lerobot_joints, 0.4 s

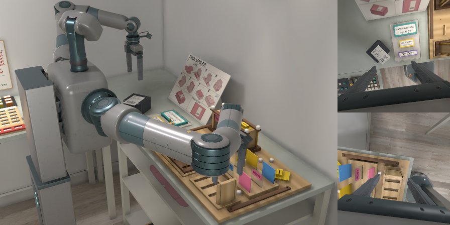R joints 105 73 -109 125 -89 83 -40, 460 -404 146, 0 0 -100, -100 0 0, 101. L joints -22 115 24 120 110 -79 37, 455 444 269, 0 0 -100, 0 -100 0, 128. Torso joints 701. Base. Camera -306 -1423 1040, 41 80 -45, 89 -46 -1
{"right_j1.pos": 104.9, "right_j2.pos": 73.5, "right_j3.pos": -109.4, "right_j4.pos": 124.6, "right_j5.pos": -89.3, "right_j6.pos": 83.2, "right_j7.pos": -39.8, "right_grip.pos": 79, "left_j1.pos": -21.9, "left_j2.pos": 115.0, "left_j3.pos": 23.7, "left_j4.pos": 119.6, "left_j5.pos": 110.3, "left_j6.pos": -78.5, "left_j7.pos": 37.5, "left_grip.pos": 100, "t1.pos": 701.1, "forward.pos": 0.0, "left.pos": 0.0, "turn_left.pos": 0.0}

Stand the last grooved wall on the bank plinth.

{"right_j1.pos": 104.9, "right_j2.pos": 73.6, "right_j3.pos": -109.4, "right_j4.pos": 124.5, "right_j5.pos": -89.5, "right_j6.pos": 83.4, "right_j7.pos": -40.0, "right_grip.pos": 79, "left_j1.pos": -21.9, "left_j2.pos": 115.0, "left_j3.pos": 23.7, "left_j4.pos": 119.6, "left_j5.pos": 110.2, "left_j6.pos": -78.5, "left_j7.pos": 37.5, "left_grip.pos": 100, "t1.pos": 701.1, "forward.pos": 0.0, "left.pos": 0.0, "turn_left.pos": 0.0}
